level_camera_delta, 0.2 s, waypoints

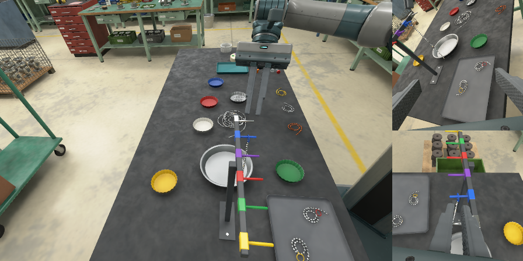R 123 315 393, -22 69 -69, -95 0 30, 14. L 415 372 28, -47 49 73, 87 41 28, 128. Camera 646, -5 69 72, 100 7 0

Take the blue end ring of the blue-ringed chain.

R495525483499500501500 L500500500500500500500
